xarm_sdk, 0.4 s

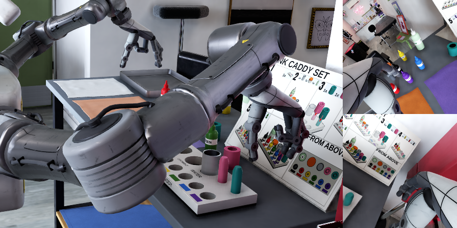R 528 -428 173, 0 0 -100, 100 -9 0, 62, tips 12 12 134, 26 90 135, 7 89 135, -11 43 71. L 568 304 183, 0 0 -100, -100 0 0, 102, tips 9 7 134, 26 -111 135, 6 -111 135, -10 -44 72. Base. Camera -56 -1136 525, 44 85 -31, 90 -44 6
right.set_servo_cartesian([527.8, -428.3, 173.5, 179.9, -0.1, 85.0])
right.set_gripper_position(506)
right.move_thumb(12.2, 11.6, 134.2)
right.move_index(25.8, 89.7, 135.4)
right.move_middle(6.6, 89.3, 135.1)
right.move_ring(-10.8, 43.2, 71.5)
left.set_servo_cartesian([568.1, 304.4, 183.0, 179.9, 0.0, -90.0])
left.set_gripper_position(837)
left.move_thumb(9.1, 7.4, 133.7)
left.move_index(25.8, -110.6, 135.5)
left.move_middle(6.5, -111.3, 135.3)
left.move_ring(-10.4, -43.6, 71.8)
base.move(0.0, 0.0, 0.0)

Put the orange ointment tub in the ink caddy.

right.set_servo_cartesian([527.8, -428.2, 173.5, 179.9, -0.1, 85.0])
right.move_thumb(12.5, 12.2, 134.3)
right.move_index(25.8, 89.1, 135.4)
right.move_middle(6.6, 89.2, 135.1)
right.move_ring(-10.8, 43.2, 71.6)
left.set_servo_cartesian([605.2, 315.2, 180.2, 179.6, 0.0, -92.4])
left.set_gripper_position(691)
left.move_thumb(10.1, -1.7, 134.0)
left.move_index(25.8, -101.2, 135.5)
left.move_middle(6.5, -101.5, 135.3)
left.move_ring(-10.4, -43.7, 71.5)
